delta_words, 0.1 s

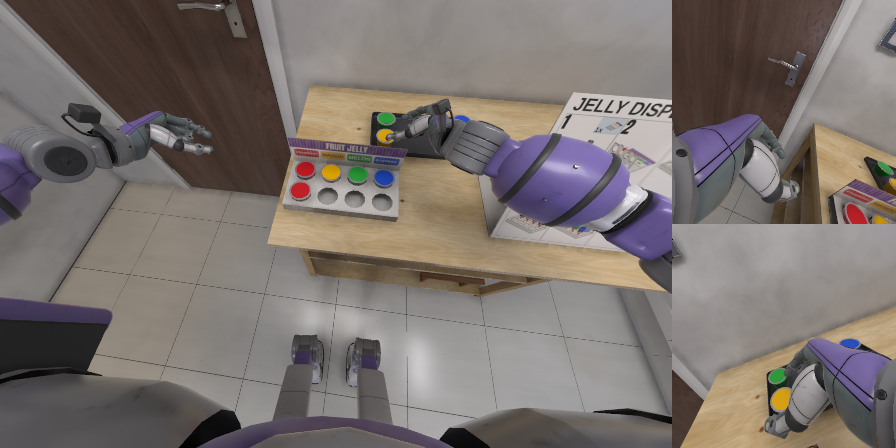R 153 387 445, -65 63 44, 56 0 83, 43, tips 15 7 124, 15 86 125, 7 43 74, -10 40 66. L -283 362 371, 76 61 22, 34 -8 -94, 22, tips 15 -21 124, 15 -73 125, 7 -43 74, -10 -41 66. Base. Head 3 65. Camera 504, 0 90 43, 100 0 0

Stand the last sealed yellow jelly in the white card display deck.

R right 25 down 27 away 16 ccw 1 open 1t500501500i500500500m500501499r500500499 L right 0 open 1t500500500i500500500m500499500r500500500 B500500500
